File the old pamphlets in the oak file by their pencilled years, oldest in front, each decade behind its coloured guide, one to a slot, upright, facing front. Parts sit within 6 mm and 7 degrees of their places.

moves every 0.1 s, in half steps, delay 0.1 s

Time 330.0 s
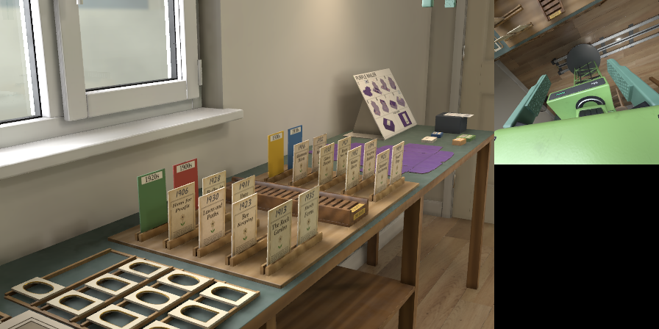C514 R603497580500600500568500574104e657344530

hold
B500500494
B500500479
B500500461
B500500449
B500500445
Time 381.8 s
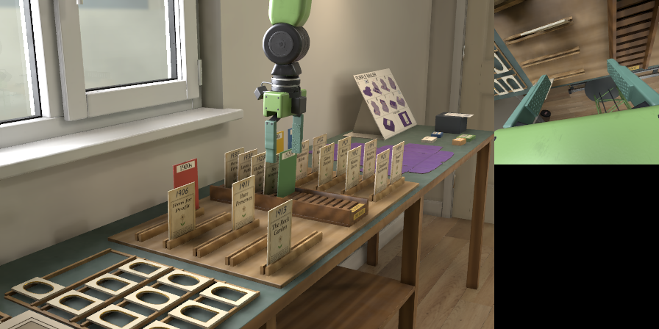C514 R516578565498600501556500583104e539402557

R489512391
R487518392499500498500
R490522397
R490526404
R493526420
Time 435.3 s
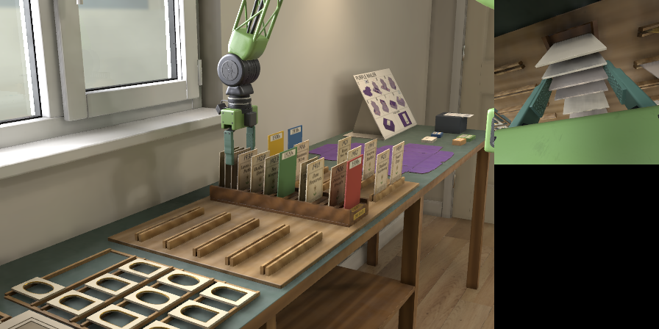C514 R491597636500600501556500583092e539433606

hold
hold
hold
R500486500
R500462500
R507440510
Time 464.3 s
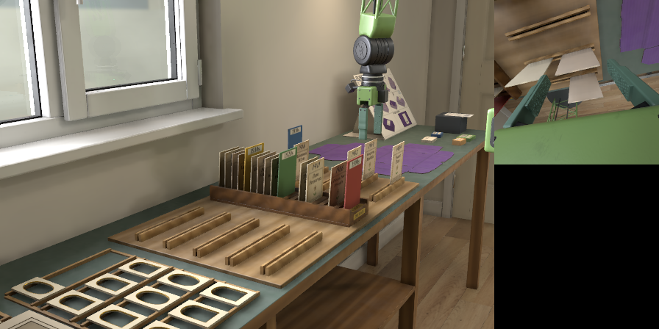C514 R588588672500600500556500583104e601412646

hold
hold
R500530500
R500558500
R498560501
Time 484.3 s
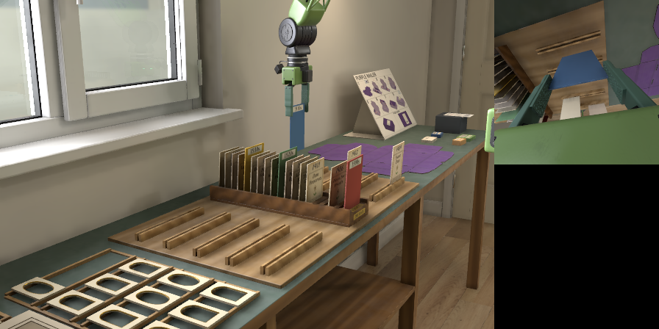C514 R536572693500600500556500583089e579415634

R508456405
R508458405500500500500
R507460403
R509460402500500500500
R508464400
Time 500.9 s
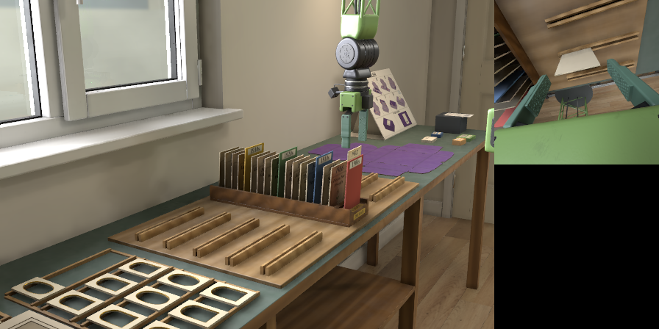C514 R571592647500600500556500583104e580416635

R501540497
R502518499
hold
R500500500
hold
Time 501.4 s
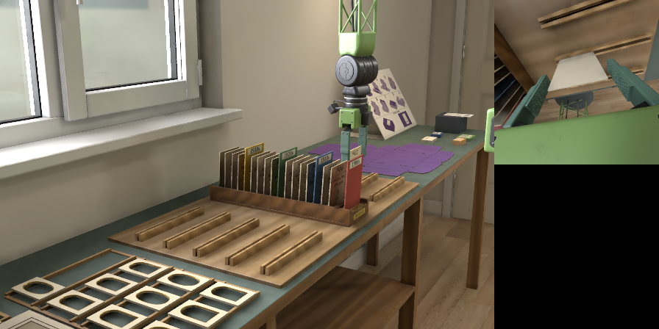C514 R571600647500600500556500583104e578421638

hold
hold
R500498500500500500483
hold
hold
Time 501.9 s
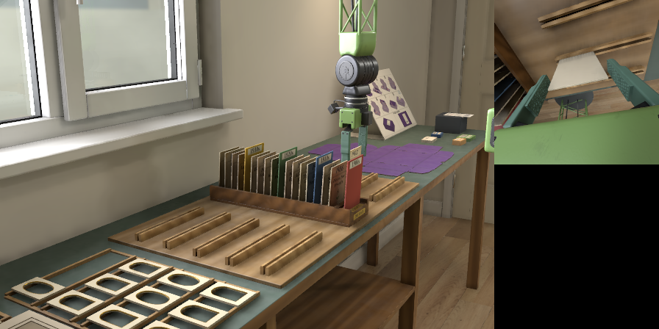C514 R571599647500600500556500583104e578421638

hold
R500496500
R502476499
R501450497
R500424489
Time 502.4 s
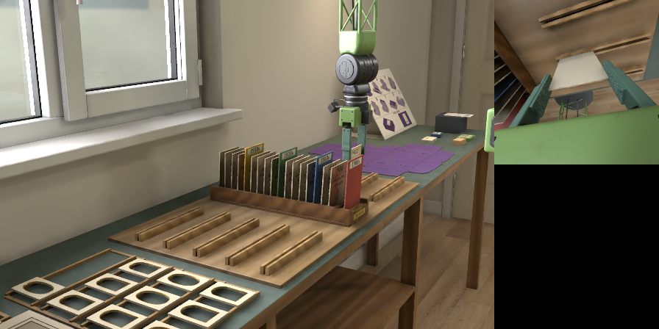C514 R571597647500600500556500583089e579419637

R497408479
R492404462
R487412445
R479424428
R477434418
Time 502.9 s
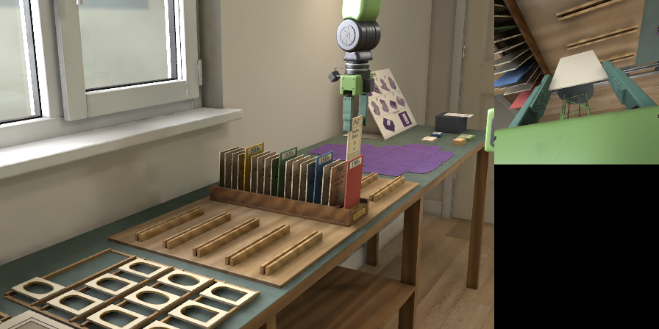C514 R570574638500600500556500583089e585398620

R476444410
R474454407
R471462404
R472470401
R473480405
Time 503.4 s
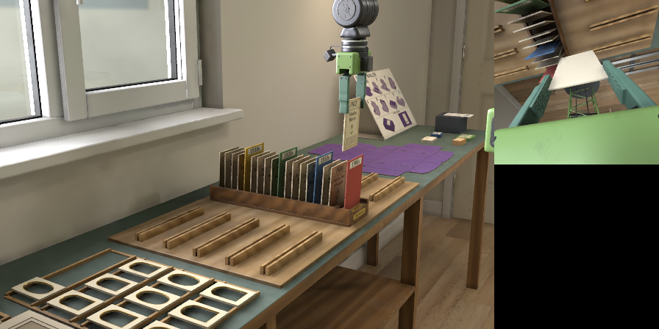C514 R563559614500600501556500583089e583383596

R475488413
R480492430
R486496449
R493500475
hold
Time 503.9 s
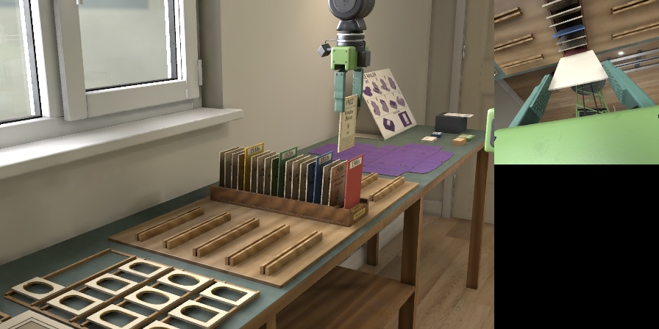C514 R556556592500600501556500583089e577379579

hold
hold
hold
R498522501
R498548501
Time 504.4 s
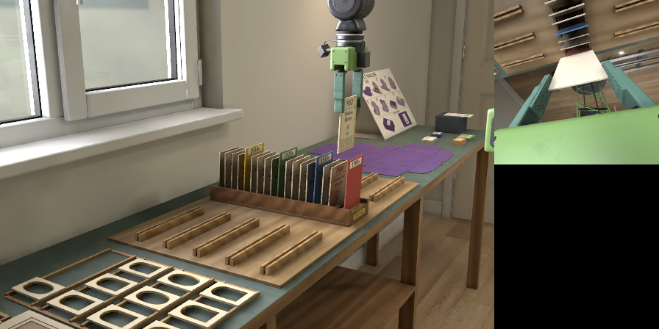C514 R556556592500600500556500583089e577379579

R496568502
R500576500
R500582500
R499586503
R501576502
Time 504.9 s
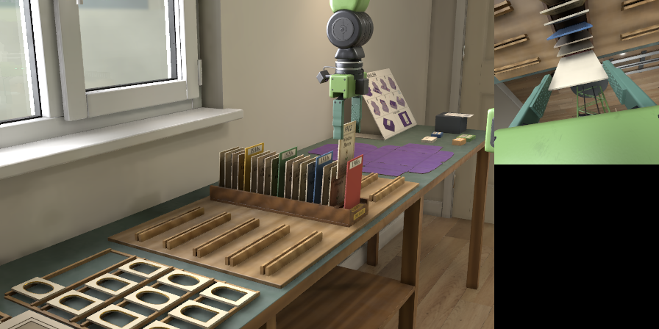C514 R556574592500600500556500583089e561395588

R500564500
R500554500
R500546500
R502536499
R500530500
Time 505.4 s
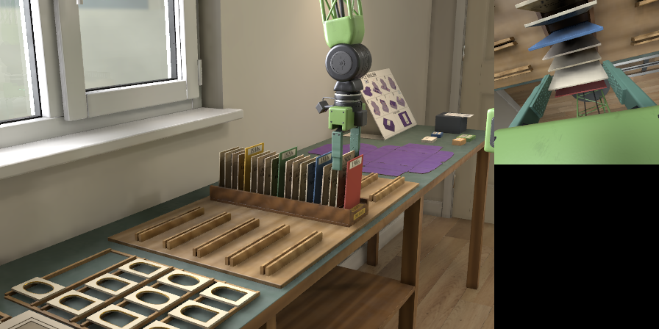C514 R556591592500600500556500583089e548413597

R500526500
R500520500
hold
R500502500
hold
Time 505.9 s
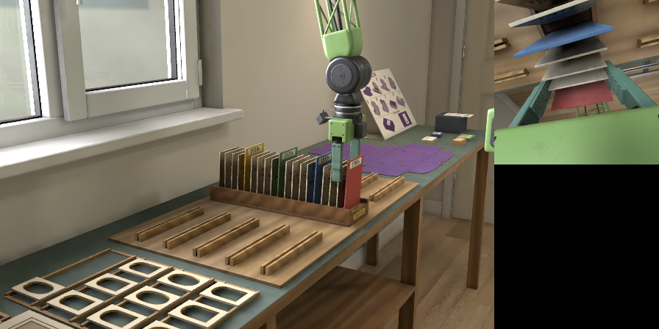C514 R556597592500600500556500583089e544419599

hold
hold
R500500500500500500515
hold
hold
hold
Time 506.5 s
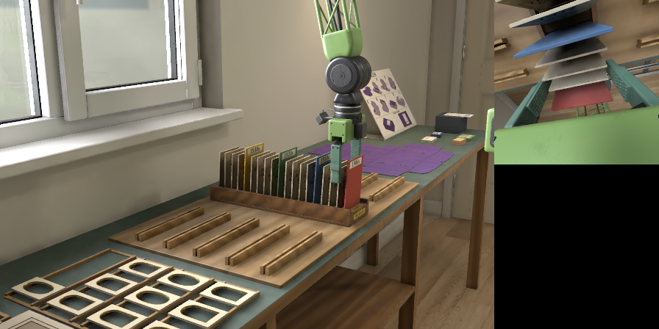C514 R556597592500600500556500583104e544419599

R500490500
R500470500
R502444499
R500422500
R500410500
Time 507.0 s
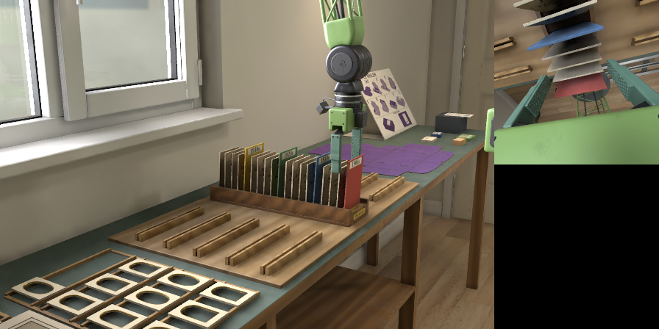C514 R556586592500600500556500583104e552407594

R502408499
R503412497
R507416495
R510428493
R510448493
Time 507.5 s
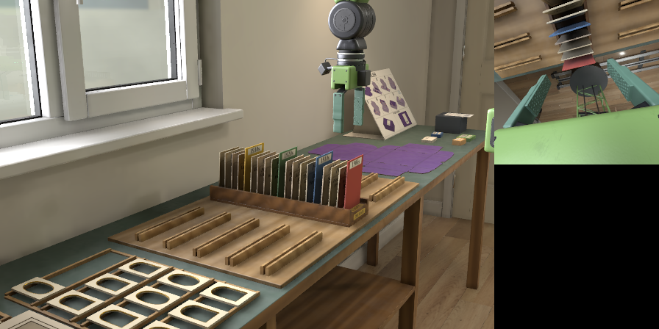C514 R557564591500600500556500583104e568388585

R507468495
R503486497
hold
hold
hold
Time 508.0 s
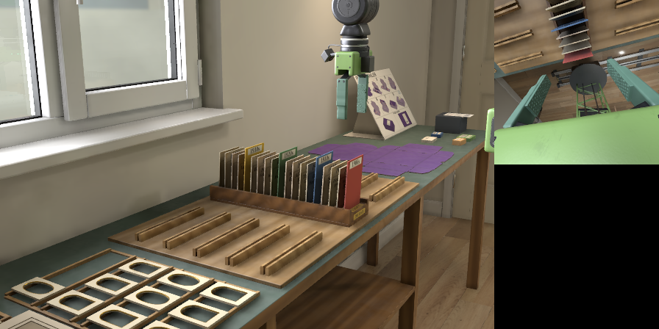C514 R558559590500600500556500583104e575381580

hold
hold
hold
hold
hold
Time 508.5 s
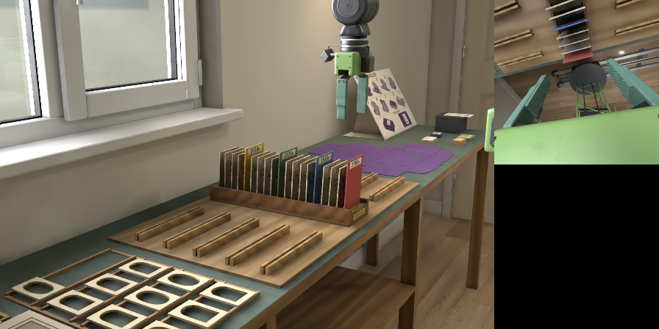C514 R558559590500600500556500583104e575381580

hold
hold
hold
hold
hold
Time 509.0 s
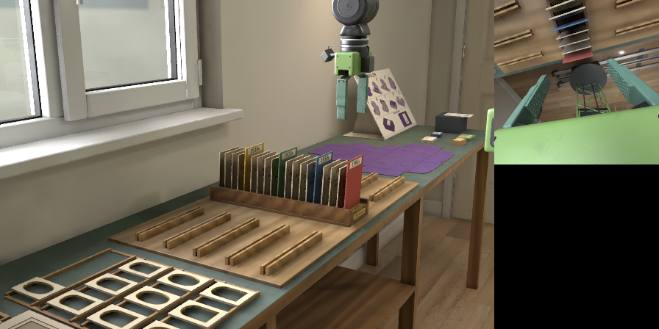C514 R558559590500600500556500583104e575381580

done
